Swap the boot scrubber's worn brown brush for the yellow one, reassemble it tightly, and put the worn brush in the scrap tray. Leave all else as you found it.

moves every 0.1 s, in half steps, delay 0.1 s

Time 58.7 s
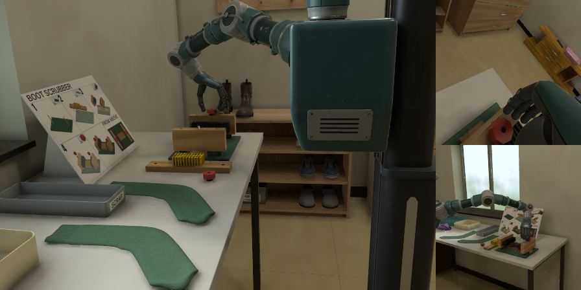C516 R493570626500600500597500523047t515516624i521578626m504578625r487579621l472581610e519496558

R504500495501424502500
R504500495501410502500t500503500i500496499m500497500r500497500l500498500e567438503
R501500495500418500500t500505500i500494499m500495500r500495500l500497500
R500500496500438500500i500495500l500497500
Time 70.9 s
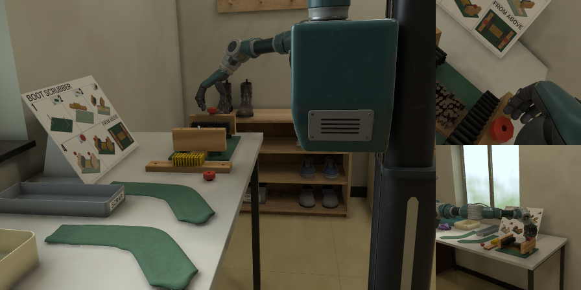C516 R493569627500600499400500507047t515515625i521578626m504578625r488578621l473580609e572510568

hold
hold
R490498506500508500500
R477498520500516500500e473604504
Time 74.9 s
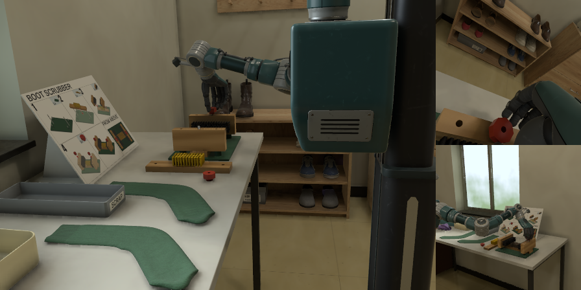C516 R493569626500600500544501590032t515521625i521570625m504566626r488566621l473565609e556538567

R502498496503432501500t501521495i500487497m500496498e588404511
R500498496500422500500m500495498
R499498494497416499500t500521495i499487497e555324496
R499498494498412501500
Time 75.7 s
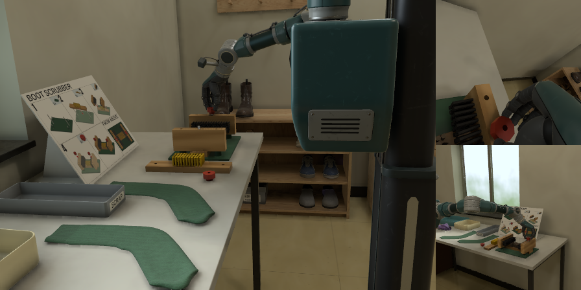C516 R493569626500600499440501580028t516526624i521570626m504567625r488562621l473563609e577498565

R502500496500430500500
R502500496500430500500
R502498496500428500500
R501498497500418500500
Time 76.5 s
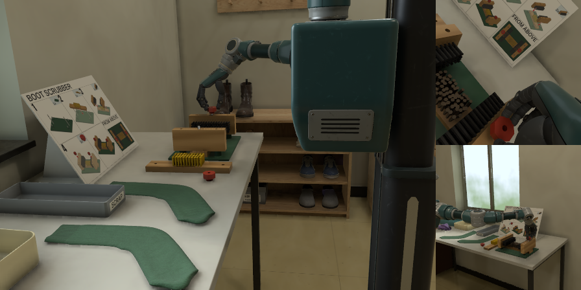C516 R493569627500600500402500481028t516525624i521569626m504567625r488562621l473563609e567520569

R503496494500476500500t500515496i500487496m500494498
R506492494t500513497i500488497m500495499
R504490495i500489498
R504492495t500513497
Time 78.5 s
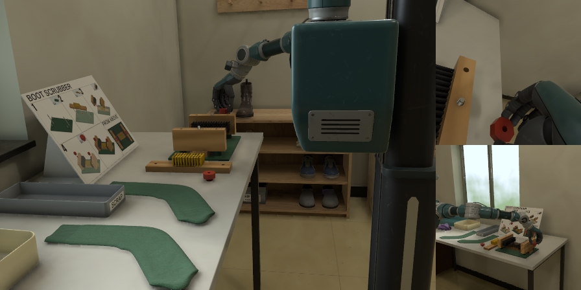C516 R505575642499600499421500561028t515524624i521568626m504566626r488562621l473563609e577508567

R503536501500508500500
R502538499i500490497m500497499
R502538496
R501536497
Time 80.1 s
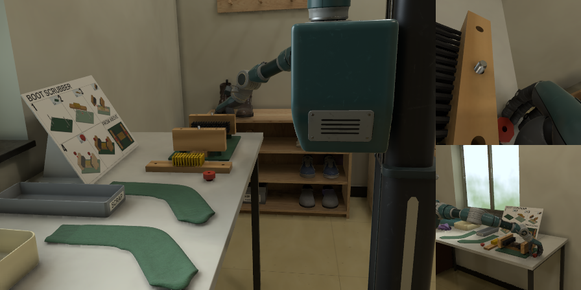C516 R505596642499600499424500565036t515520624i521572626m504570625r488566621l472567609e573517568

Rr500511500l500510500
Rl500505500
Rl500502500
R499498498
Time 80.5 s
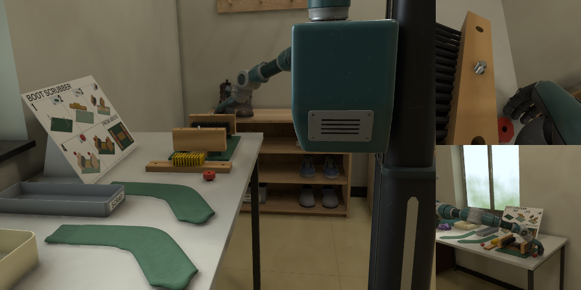C516 R505595642499600499424500565047t515516624i521578626m504578625r488578621l472580609e573517568

hold
hold
hold
R502474496
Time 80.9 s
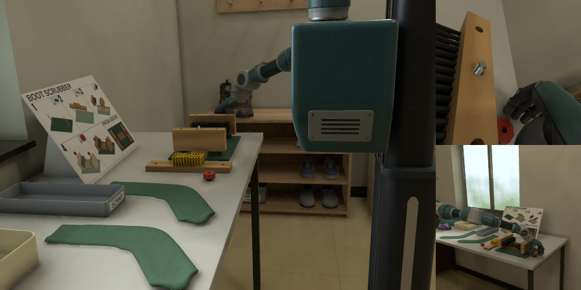C516 R505596643499600499424500565047t515515624i521578626m504578625r488578621l472580609e572517568

R502450496
R502426496
R500416496500502500500
R497410490499512503500
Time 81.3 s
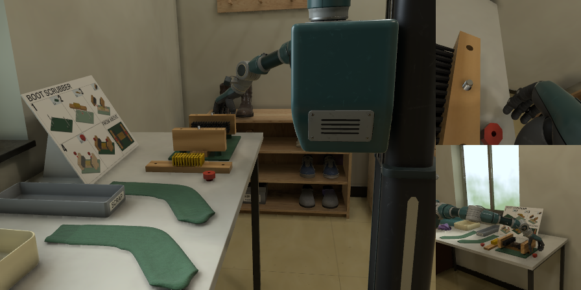C516 R505585642500600499424500565047t515515624i521578626m504578625r488578621l472580609e575513568

R492414482497524506500t500498500i500503500m500502500r500503500l500503500
R487432470491542512500t500492500i500508500m500508500r500508500l500508500e512440488
R481450460488556516500t500487500i500513500m500513500r500513500l500513499e502432487
R477468456488562519500t500488500i500512500m500512500r500512500l500510498e492432486
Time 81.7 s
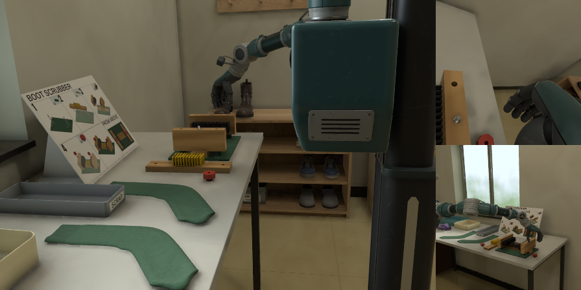C516 R503569639493600496440499580057t515511624i521583626m504583626r487583621l472586609e578501565

R477480456491562519500r500507500e487444486
R479488457492562518500l500501500e488462491
R478492455493564520500e502498499
R477494453495568524500l501500500e507520505
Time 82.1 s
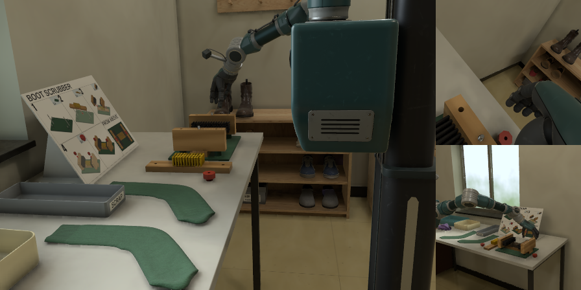C516 R497565630479598497480499598076t515501624i522592626m504592625r487593621l472594607e576488562

R479504457499560522500
R486520469499544514500l500501500
R492526482498526508500
R498516492
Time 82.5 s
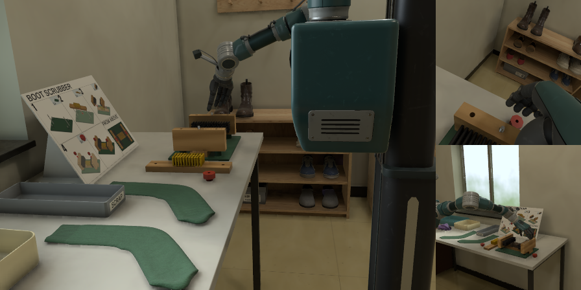C516 R493568623467594506517500599076t515501624i521592626m504592625r487593621l473593608e577492564

hold
hold
hold
R503518498
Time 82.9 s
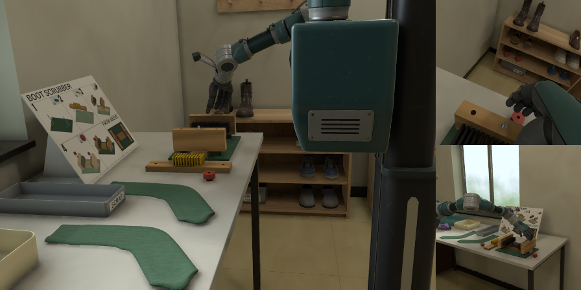C516 R493569623467594506520500598076t515501624i521592626m504592625r487593621l472594607e576494564

R504536500
R503544498
R503538498t500503500i500498500m500497500r500497500
R502534496t500505500i500496500m500495500r500495500l500498501
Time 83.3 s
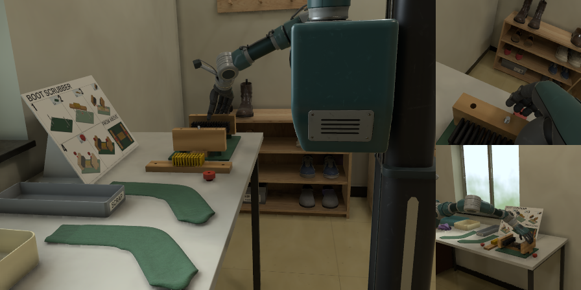C516 R493576623467594506519500598076t515501624i521592626m504592625r487593621l472594607e576497565

R501530497t500505500r500495500
R501522497t500505500i500496500m500495500r500495500l500497501
R503512498t499500500i500496500m500495500r500495500l500496501
R503504498i500496500m500495500r500495500l500501500
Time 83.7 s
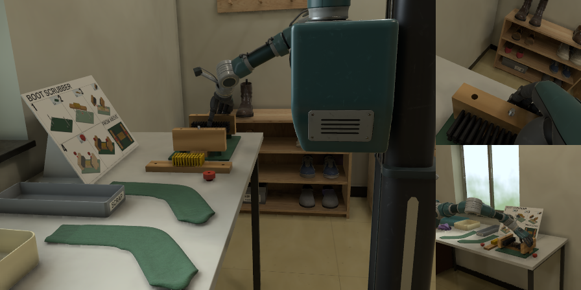C516 R493582623467594506519500598067t515505624i521588626m504586626r487586621l472592608e575501566

Ri500496500m500495500r500495500
Rt500501500i500495500m500495500r500495500
Rm500500499r500499500
Rt500501500i500495500m500501500r500501500
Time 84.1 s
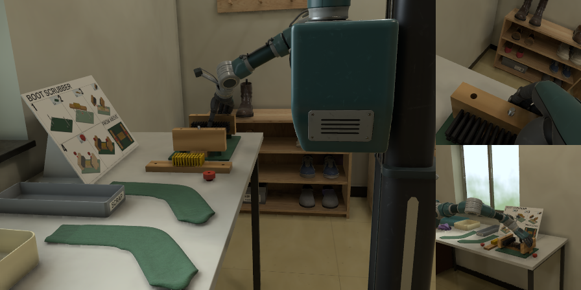C516 R493582623467594506519500598064t515503624i521583626m504582626r487581622l472593608e575501566

Rt500507501i500498500m500498500r500499500l500496501
Rt501521499i499491499m500493499r500497500l500495502
Rt502534496i499485498m500490498r500496500l500495502
Rt502537494i499482497m500489498r500495500l500496501
Rt502537494i499481497l500498501
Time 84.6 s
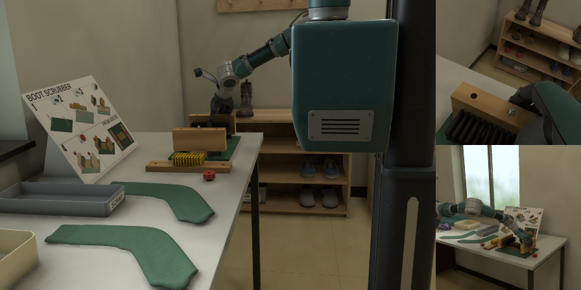C516 R493582623467594506519500598061t515506625i521581625m504582625r487582622l472590609e575501566

R501494497m501489498
R501488497i500481497r501495499
R501476497
R501460497
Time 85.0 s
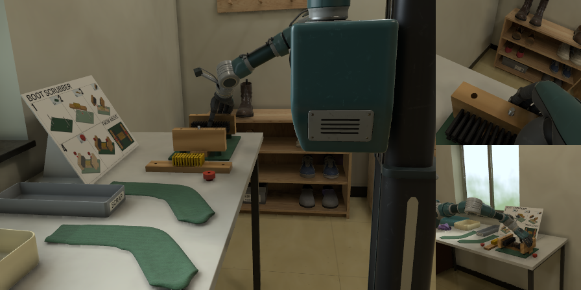C516 R493581623467594506519500598060t515506625i521581625m504581625r488581622l472589609e575501566

R501444497
R501434497
R501428497
R502426499
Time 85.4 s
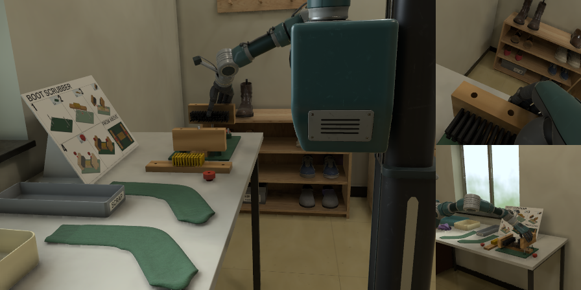C516 R493570623467594506519500598060t516506625i521581625m504581625r488581621l472589609e576495565

R501436497e504472491
R501454497t500537493r500495500l501500500e502478492
R501476497
hold
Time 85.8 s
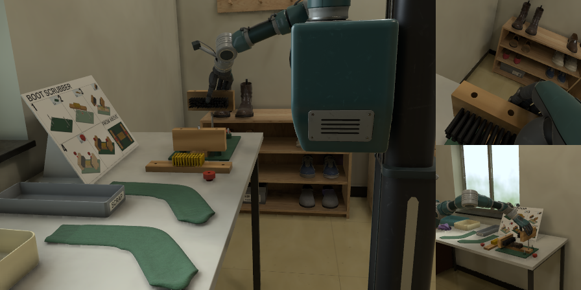C516 R493559623467594506520500598060t516506625i521581625m504581625r488581622l473589609e578489562

hold
hold
R502496496t499536494
Re510524506
R503496498e518546510
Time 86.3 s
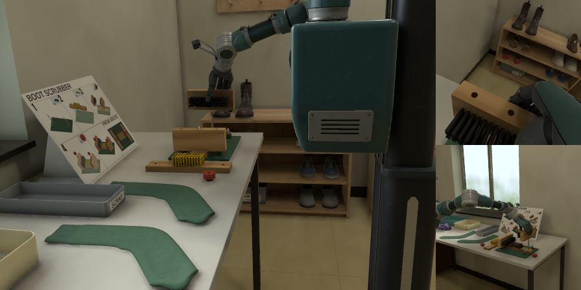C516 R493559623467594506520500598060t516506625i521581625m504581625r488581622l473590609e578489562

Re516552512
Re512546509
Re508542507
Re507538505
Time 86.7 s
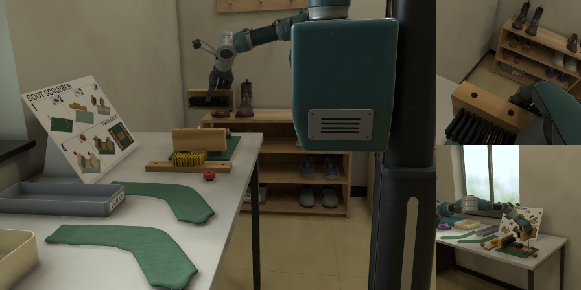C516 R493559623467594506519500598060t516506625i521581625m504581625r488581622l473590609e581497564

Rt498537493e503534505
Re506530503
R501496497e500528504
Re504526502
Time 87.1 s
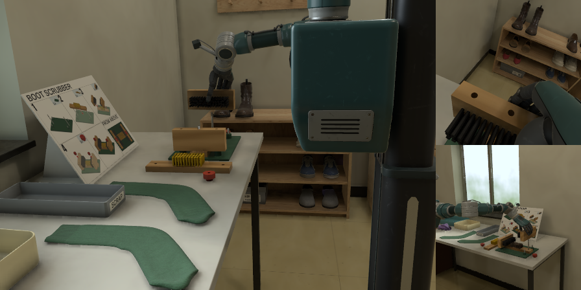C516 R493559623467594506520501598060t515506625i521581625m504581625r488581622l473590609e582504565

Re499522503
Re499520503
Re499520503
Re501518502
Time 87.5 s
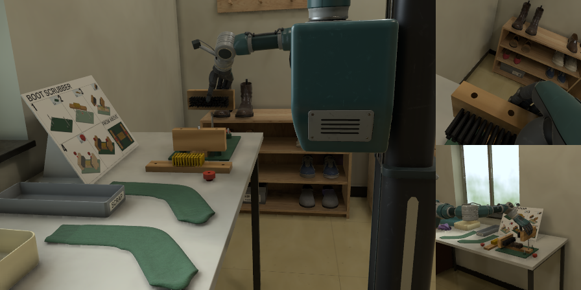C516 R493559623467594506519500598060t515506625i521581625m504581625r488581622l473590609e583509565

Re501518502
Re501518502
Re499518503
hold
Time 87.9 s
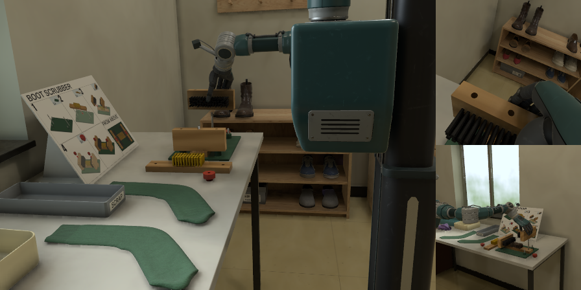C516 R493559623467594506520500598060t515506625i521581625m504581625r488581622l473590609e583512565

hold
hold
hold
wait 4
R491476501
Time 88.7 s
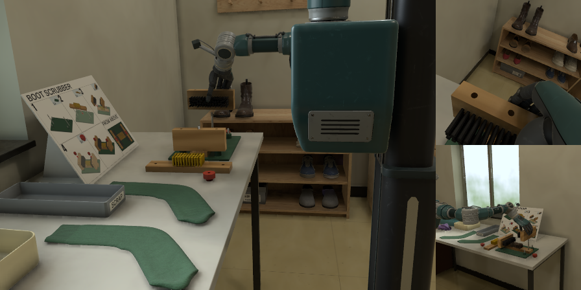C516 R493559623467594506519500598060t515506625i521581625m504581625r488581622l473590609e583514565

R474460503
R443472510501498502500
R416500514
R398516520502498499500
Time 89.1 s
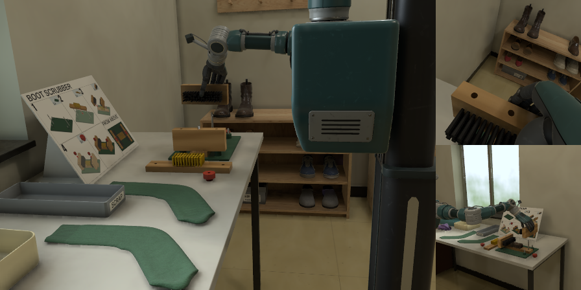C516 R485555625466594506519501598060t515506625i521581625m504581625r488581622l473590609e578515567

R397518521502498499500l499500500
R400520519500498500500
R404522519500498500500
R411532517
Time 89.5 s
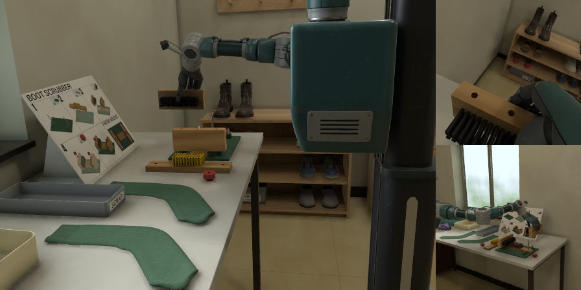C516 R463560629467594505517501599060t515506625i521581625m504581625r487581622l472590609e556519569

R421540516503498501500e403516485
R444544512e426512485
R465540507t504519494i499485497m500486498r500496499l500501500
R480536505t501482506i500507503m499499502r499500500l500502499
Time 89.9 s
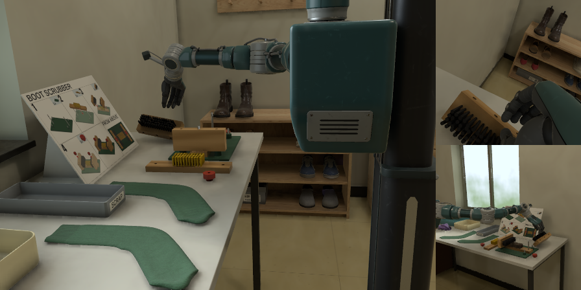C516 R448568633467594505516501599010t514542618i521562623m505570623r488576621l472588610e537522567

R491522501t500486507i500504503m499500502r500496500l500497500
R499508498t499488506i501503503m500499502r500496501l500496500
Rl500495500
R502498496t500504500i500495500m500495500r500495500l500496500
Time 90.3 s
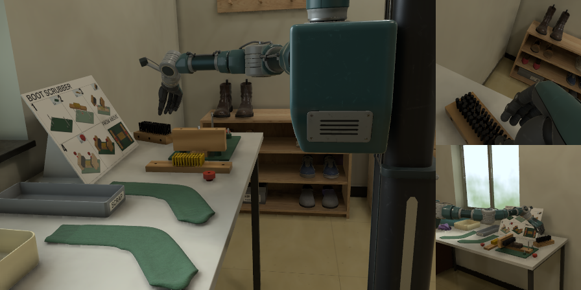C516 R446572634467594505516500599019t515530624i521564626m504566625r488572622l472585609e533524566

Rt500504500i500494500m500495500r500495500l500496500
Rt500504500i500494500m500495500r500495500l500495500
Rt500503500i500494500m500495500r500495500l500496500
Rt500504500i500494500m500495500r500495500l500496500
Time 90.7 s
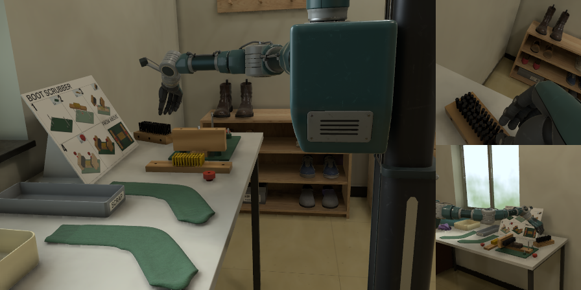C516 R446572633467594505516500599008t515535624i521557626m504560625r488566622l473580609e533524566

Rt500504500i500494500m500495500r500495500l500495500
Rt500502500i500497500m500498500r500495500l500493500
R505486493502492499500t500493500i500511500m500507500r500502500l500489500
R512468484504480495500t500487500i500512499m500514500r500509500l500497500
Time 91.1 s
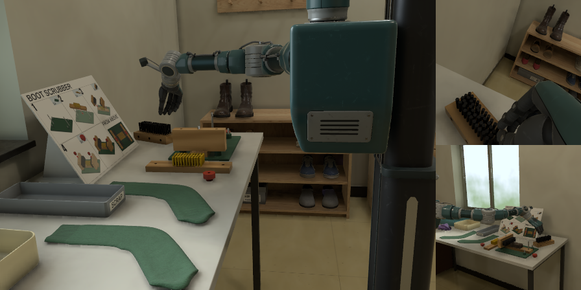C516 R446572633467594505516500599000t515538624i521551626m504555625r488560622l472573609e533524566

R521464472508458490500t500482500i500521499m500514500r500513500l500506500
R529478458512434484500t500481500i500519499m500516500r500516500l500514500
R535492449514420480500t500481500i500522500m500517500r500513500l500517500
R535498445514416480500t500482500i500520500m500519500r500515500l501514499
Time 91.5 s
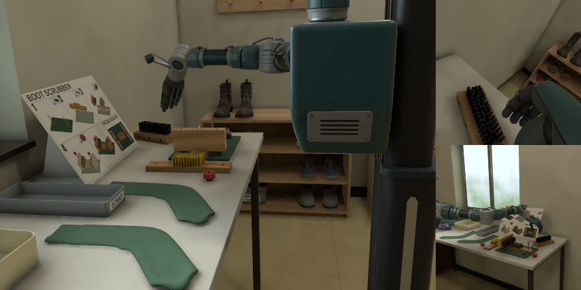C516 R451567627475597501480494598041t515518625i521574625m504574625r488576622l472579610e544522568

R534498443514414480500t500486500i500515500m500516500r500515500l501509498
R534498443516414479500l500506498
R535498445516414479500
R536500442515414478500m500501500l500501500
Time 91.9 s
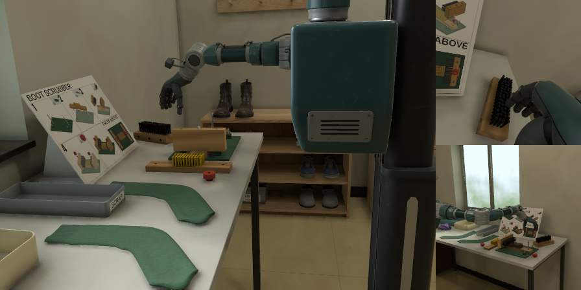C516 R458567616489599501427492568075t515502625i521592625m504592625r488592622l473593608e558520569

R536500442515414482500l500501500
R537500441518414487500
R540500442520414498500
R542500441520414507500
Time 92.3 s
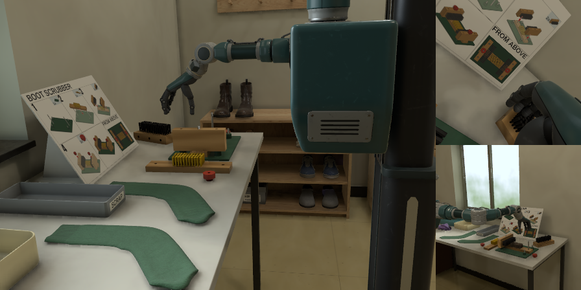C516 R466568605498599510401497512076t515501625i521592625m504592625r488593622l473594608e566518569

R543500443520414511500
R542500445520414514500
R542502445520414514500
R542502445521414516500
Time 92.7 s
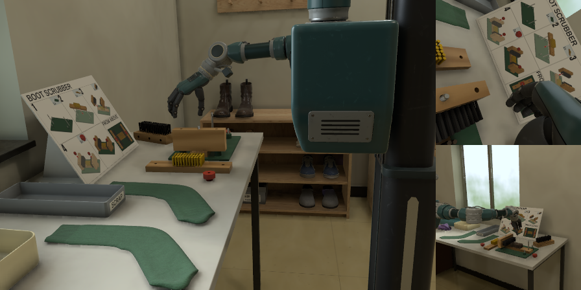C516 R474568594481596519413492452076t515501625i521592625m504592625r488593622l473594608e576515567

R542502445521414516500e517502497
R542502445520414514500e511506498
R536504451519422512500e503504501
R531508461515436510500e499504503
